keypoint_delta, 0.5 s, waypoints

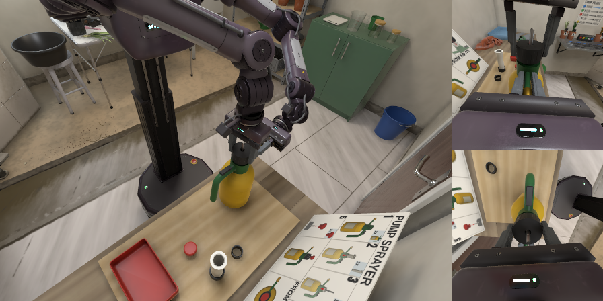R 77 479 405, 0 100 0, -78 0 63, 57. L 114 517 438, -71 25 -65, -68 0 74, 16. Base. Camera 729, 5 76 65, 100 -7 0

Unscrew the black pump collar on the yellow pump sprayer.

R501499501500501572498500432 L500500500510500488489500510 B500500500
